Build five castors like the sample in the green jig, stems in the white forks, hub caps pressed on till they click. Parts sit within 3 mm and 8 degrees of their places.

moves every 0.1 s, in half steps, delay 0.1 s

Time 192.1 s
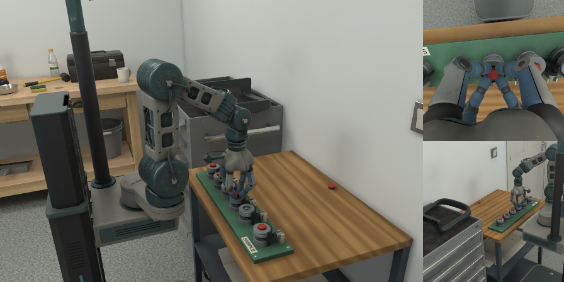C523 R515658516500600500552500585017t500481656i518500656m500518656r481500656e464554483

Rt500496500i504500500m500504500r496500500
Rt500492500i509500500m500509500r492500500
Rt500484500i517500500m500517500r484500500
Rt500488501i518500501m500518501r485500501
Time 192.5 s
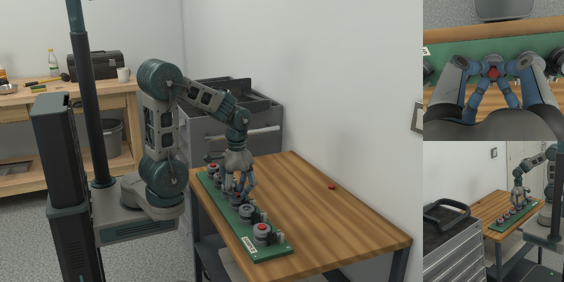C523 R515658516500600500552500585030t500475656i524500656m500524656r476500656e464554483

Ri510500501m500510501r491500501
Rt500498501i503500501m500502501
hold
R500494500i499500500
R502478500i499500500
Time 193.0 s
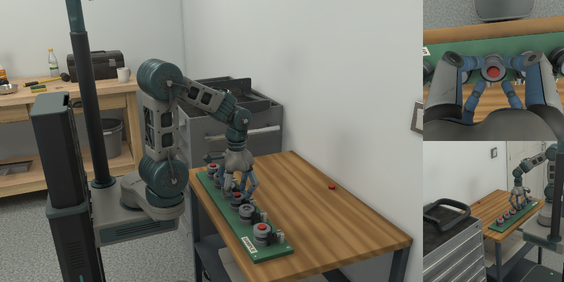C523 R515658516500600500552500585052t500465657i537500657m500536658r464500657e464554483

R510466504
R531464511
R557472521
R584484530
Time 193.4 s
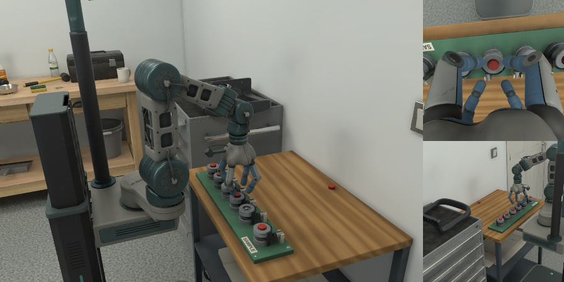C523 R518652517500600500552500585052t500464657i536500657m500535658r464500657e463554483

R599494536
R607502540
R609506540
R609508540
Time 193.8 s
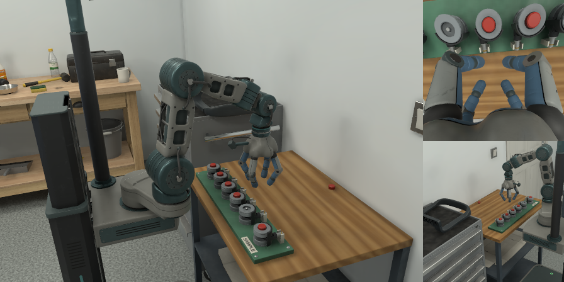C523 R537650524499600500552500585052t500464657i536500657m500535658r464500657e479556493

R609510540
R609510540
R609510540
R609510540e586550546
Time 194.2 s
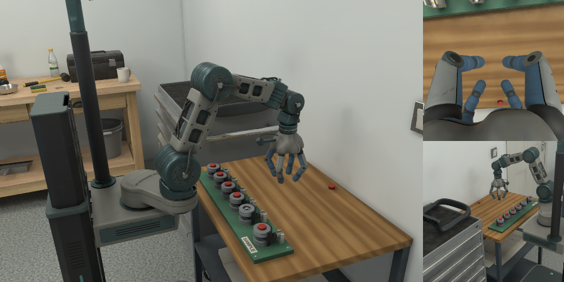C523 R560652532499600500552501585052t500464657i536500657m500535658r464500657e499562504

R609512540e586558546
R607516538
R605524539
R597534536
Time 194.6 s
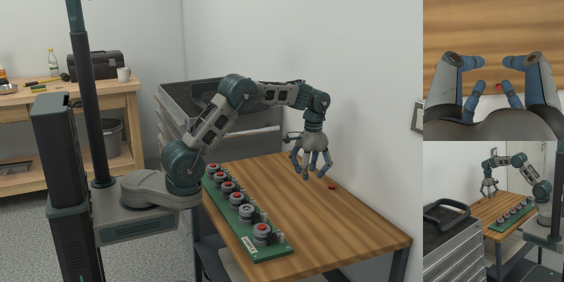C523 R583654540499600500552501585052t500464657i536500657m500535658r464500657e518574514

R578542529
R550544518
R525534510
R508518503
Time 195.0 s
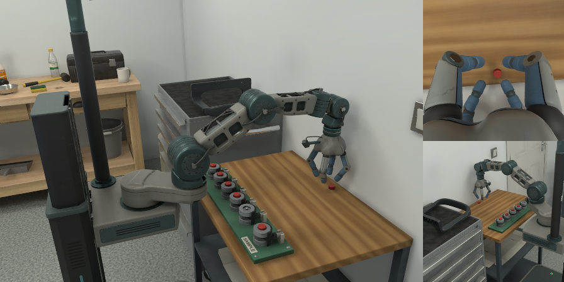C523 R599662546499600500552501585052t500464657i536500657m500535658r464500657e532588523

hold
R500500500
hold
hold
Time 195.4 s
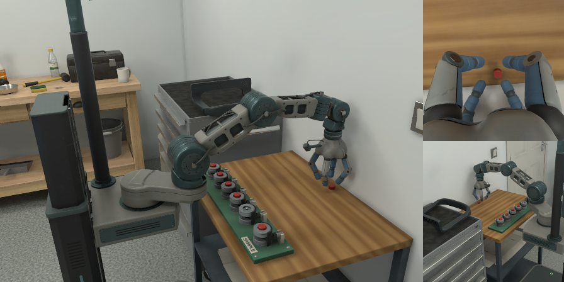C523 R600664546500600500552500585052t500464657i536500657m500535658r464500657e532589524

R501500508
R503500519
R503510517
R501522508
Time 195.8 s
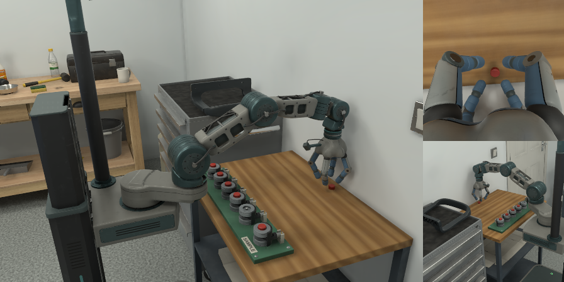C523 R601665549500600500552500585052t500464657i536500657m500535658r464500657e533590525

R500530500
R500534500
R500534500
R500528500
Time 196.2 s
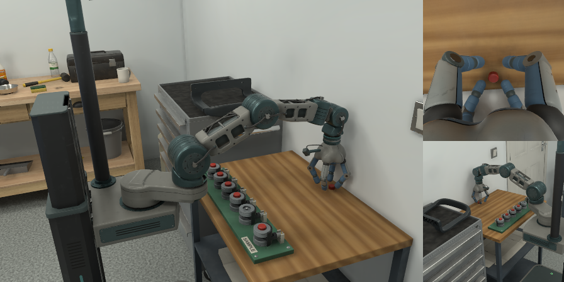C523 R601670549500600500552500585052t500464657i536500657m500535658r464500657e534592526

R498516500
R500506500
hold
hold
R500500500m500501500
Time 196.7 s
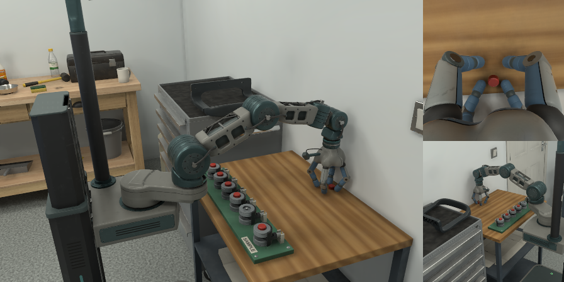C523 R601674549500600500552500585051t500464657i536500657m500535658r464500657e534593526

R500496500
hold
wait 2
Rt500501500i499500500m500493501r507500501
Rm500494501r506500501
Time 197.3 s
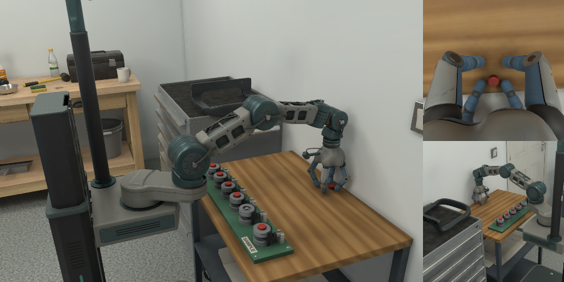C523 R601673549500600500552500585052t500464657i536500657m500536658r464500657e534593526

Rm500493501r506500501
Rm500491499r508500500
Rm500492499r509500499
Rm500492499r509500499
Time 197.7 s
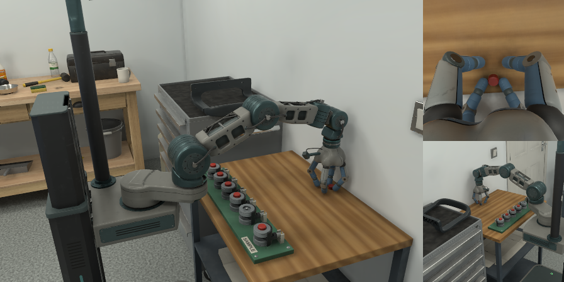C523 R601673549500600500552500585043t500465657i535500657m500528658r472500659e534593526

Rm500490498r510500498
Rm500489497r511500497
Rm500487495r513500495
Rm500485494r515500494
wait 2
R498482500
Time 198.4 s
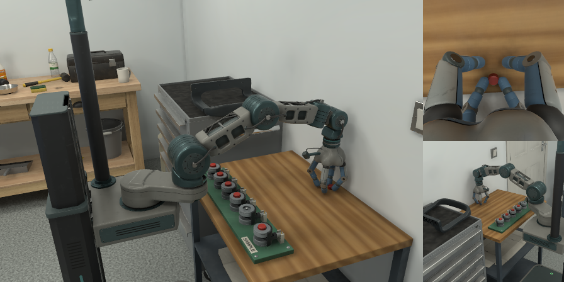C523 R601673549500600500552500585041t500465657i535500657m500526659r474500659e534593526

R494460497
R482438487e481468483
R465428476
R441434462
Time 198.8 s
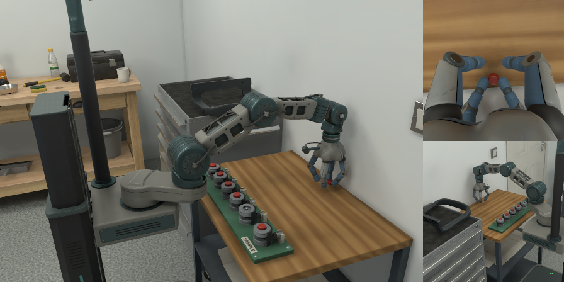C523 R599666548500600500552500585041t500465657i535500657m500526659r474500659e532589524

R423450453
R412468445
R410480441499500504500
R408488440
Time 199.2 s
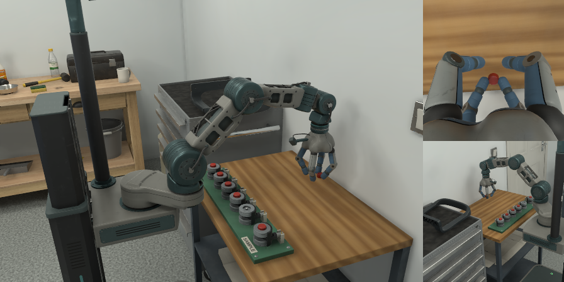C523 R585655539501600500552499585041t500465657i535500657m500526659r474500659e518574514

R406492440
R404494440
R406494440
R408494442
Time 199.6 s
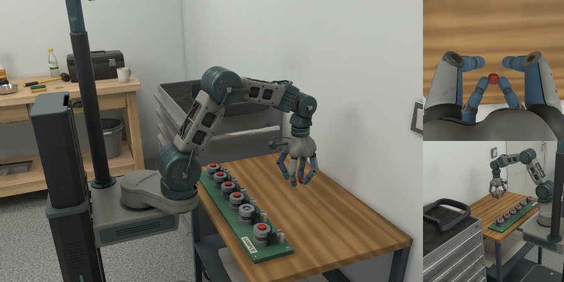C523 R565653526500600500552500585041t500465657i535500657m500526659r474500659e501563502

R408494442499500504500
R406496440
R406496440
R406496440
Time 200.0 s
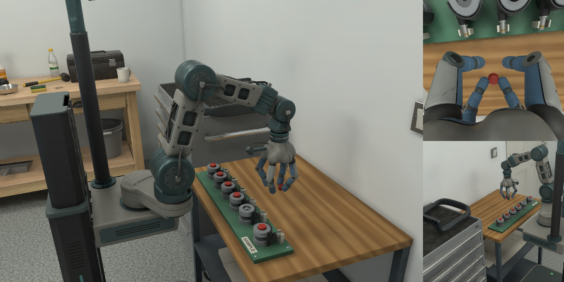C523 R545652514500600499552501585041t500465657i535500657m500526659r474500659e484557492

R408498442
R414502445501500504500
R421508449
R441514462
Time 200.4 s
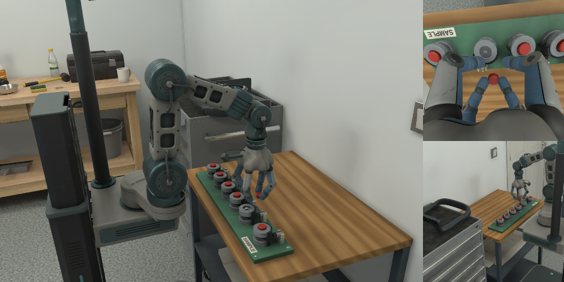C523 R528651503500600499552501585041t500465657i535500657m500526659r474500659e465554483

R465518478
R485512492
R496506497
hold
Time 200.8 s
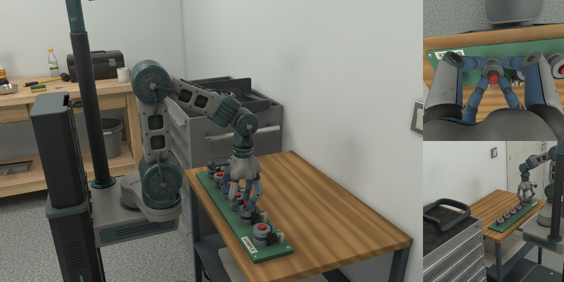C523 R517655496498600500552501585041t500465657i535500657m500526659r474500659e458554480

R500500500
hold
R500502500
R498506500500500498500
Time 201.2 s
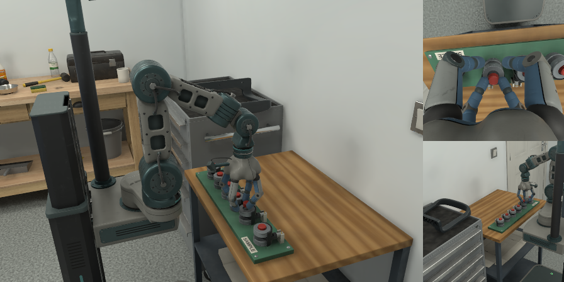C523 R517655496498600500552501585041t500465657i535500657m500526659r474500659e458554480

R498508500
R498508500
R500506500
hold
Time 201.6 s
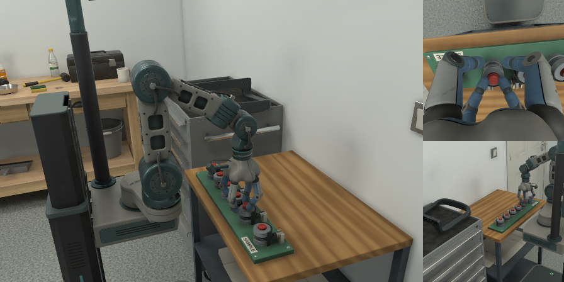C523 R517656496499600500552501585041t500465657i535500657m500526659r474500659e458554480

hold
Rm500508500r492500500
Rm500507499r493500499
hold
Rm500506499r494500499
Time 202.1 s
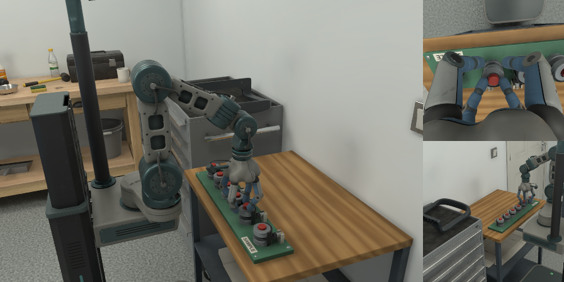C523 R517657496499600500552501585045t500465657i535500657m500530659r470500659e458554480

Rm500503499r497500499
hold
hold
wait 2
R500490500
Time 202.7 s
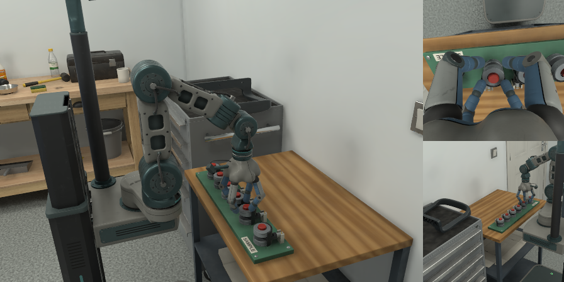C523 R517656496499600500552501585050t500465657i535500657m500535658r465500658e458554480

R502480500
R510478502
R519484505500500498500e511498496
R523496506
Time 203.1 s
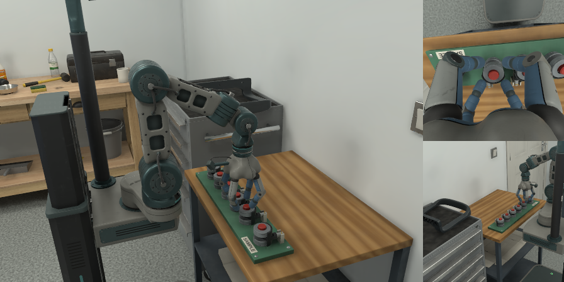C523 R517654496499600500552500585050t500465657i535500657m500535658r465500658e457554479

R515504505
R512506504
hold
hold
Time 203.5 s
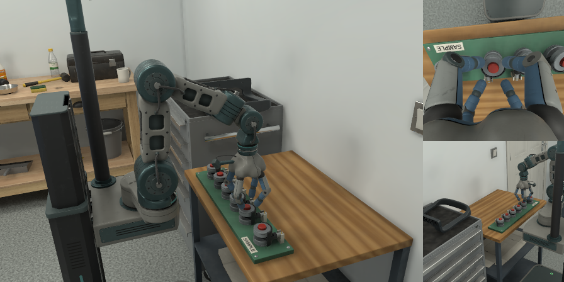C523 R521653497500600500552500585050t500465657i535500657m500535658r465500658e461554480

hold
Rt500504500i495500500m500495500r505500500
hold
Rt500504500m500495500r505500500
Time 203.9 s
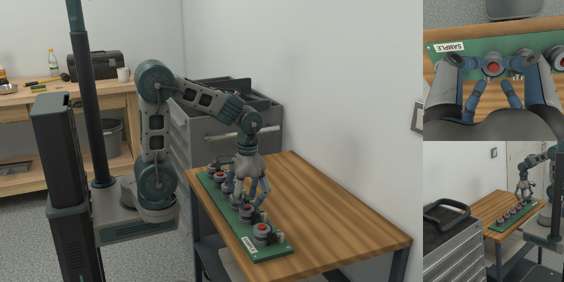C523 R521653497500600500552500585046t500467657i533500657m500533658r467500658e461554480

Rt500504500i495500500m500495500r505500500
Rt500504500i495500500m500495500r505500500
Rt500504500m500495500r505500500
Rt500504500i495500500m500495500r505500500
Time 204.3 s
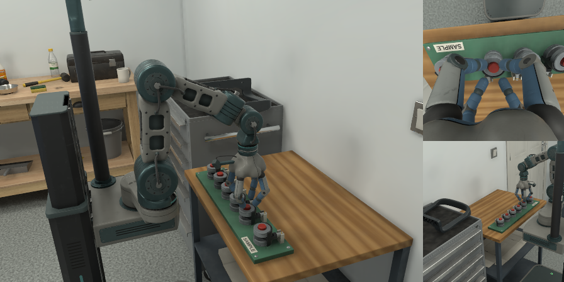C523 R521653497500600500552500585036t500472657i527500657m500527658r473500658e461554480

Rt500504500i495500500m500495500r505500500
Rt500504500m500495500r505500500
Rt500505500i495500500m500495500r505500500
Rt500505500i495500500m500495500r505500500
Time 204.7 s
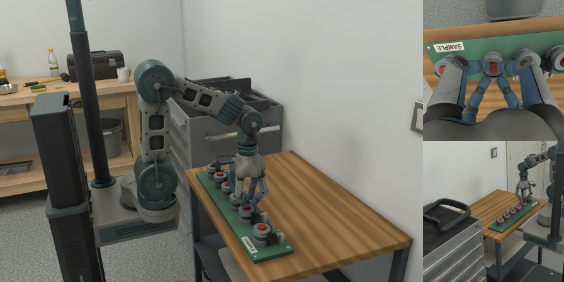C523 R521653497500600500552500585025t500477657i522500657m500521658r478500658e461554480

Rt500505500i495500500m500495500r505500500
Rt500505500i495500500m500495500r505500500
Rt500505500i495500500m500495500r505500500
Rt500505500i495500500m500495500r505500500
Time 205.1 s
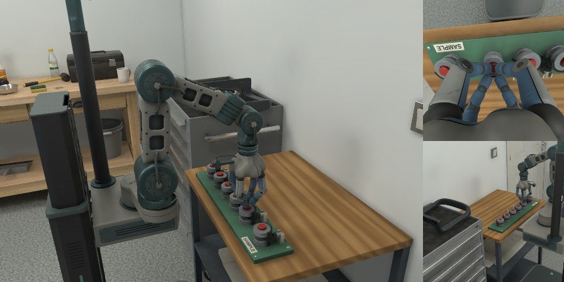C523 R521653497500600500552500585013t500483657i517500657m500516658r484500658e461554480

Rt500505500i495500500m500495500r506500500
Rt500505500i495500500m500494500r506500500
Rt500505500i495500500m500494500r506500500
Rt500506500i494500500m500494499r506500499
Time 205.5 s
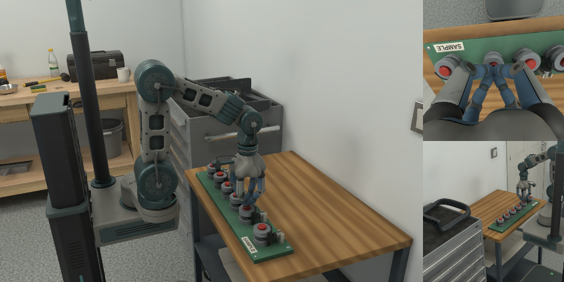C523 R521653497500600500552500585005t500488658i512500658m500512658r488500658e461554480

Rt500503499i497500499m500496498r504500498
R500502500t500506497i492500496m500490495r510500495
Rt500507496i491500495r511500495
Ri491500496
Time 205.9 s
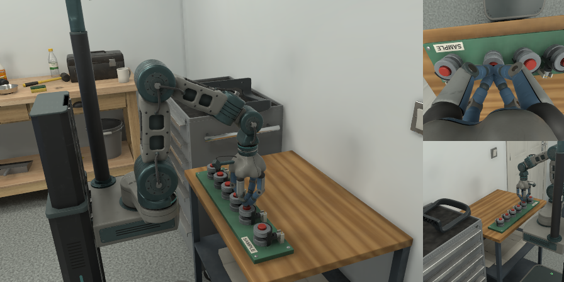C523 R521654497500600500552500585002t500489659i511500659m500511659r489500659e461554480

Rt500506497r510500496
R500502500
Ri492500496r509500495
R500502500t500505497
R500502500m500491496
Ri493500496
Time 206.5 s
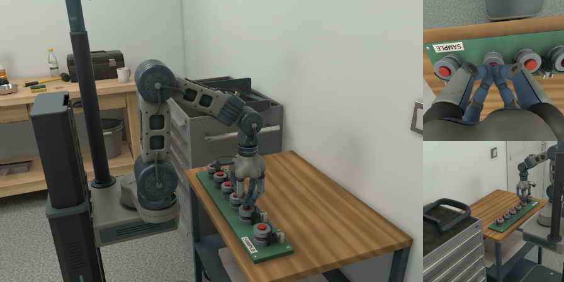C523 R522654497500600500552500585002t500489658i511500659m500511659r490500659e461554480

R500504500
R500508500r508500496
R500512500m500492496
R500514500
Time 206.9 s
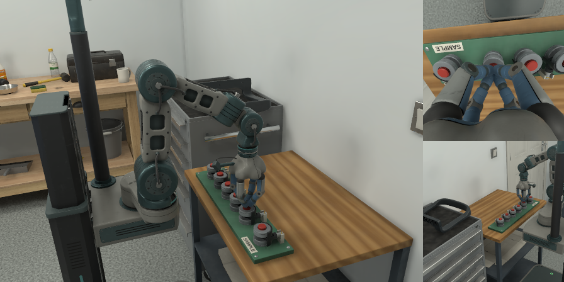C523 R522655497500600500552500585002t500489658i511500659m500511659r489500659e461554480

R500514500
R500518500t500507497i489500495m500489494r512500494
R500518500m500488494
hold
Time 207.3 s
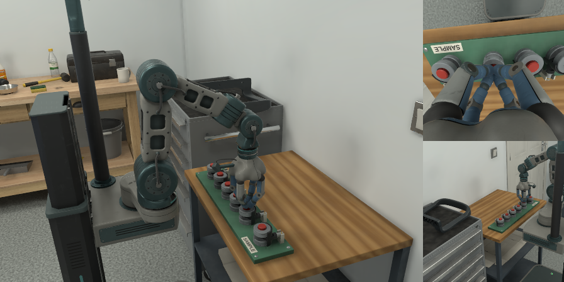C523 R522656497500600500552500585002t500489658i511500658m500510659r489500659e462554480

hold
R500498500t500508497
R500478502m500487494r513500494
R497460508i489500495
R493454517t500509496i487500494m500486493r514500493
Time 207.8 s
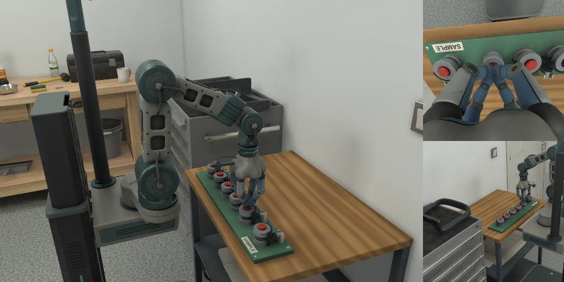C523 R521653497500600500552500585001t500490659i511500659m500510659r490500659e461554480

R487470542t500510495i486500493m500485492r516500492
R477490565t500510494i485500492m500483491r517500491
R471512576t500511494i484500491m500482490r518500490
R474526571500500500500t500512493i483500490m500481489r519500489
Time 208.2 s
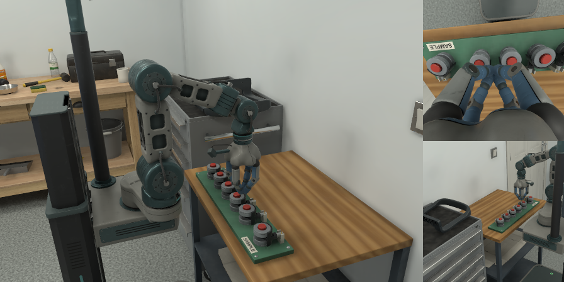C523 R518648507500600500552500585001t500490658i510500659m500510659r490500659e458554479

R484534546t500510495i486500492m500484491r516500491
R493534521t500505497i493500496m500492495r509500495
R497526506r508500495
R500520502t500504497i493500496
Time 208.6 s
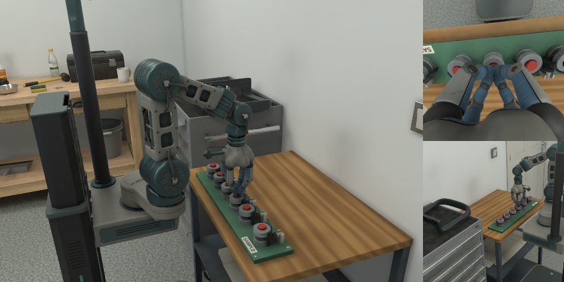C523 R515654516500600500553500585001t500490658i511500659m500510659r490500659e462553482

R500516500
R500518500t500507496i490500494m500488494r512500494
R500518500
Rt500508497i489500495
hold
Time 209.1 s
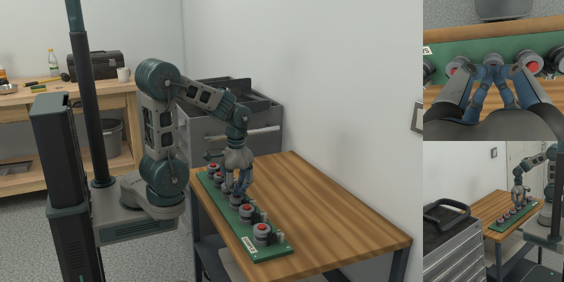C523 R515656516501600500553500585002t500489658i511500658m500510659r489500659e463553483

Rm500487494r513500494
hold
R500506500
R500488500
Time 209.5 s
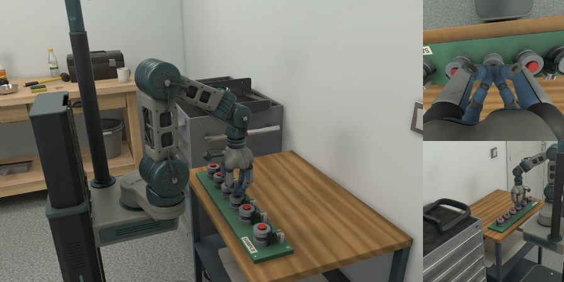C523 R515656516501600500553500585002t500489658i511500659m500510659r489500659e463553483

R499468504
R496454510t500508496i488500494m500487493r514500493
R489460529t500509495i487500493m500485492r515500492
R483480556t500510495i486500492m500484492r516500492
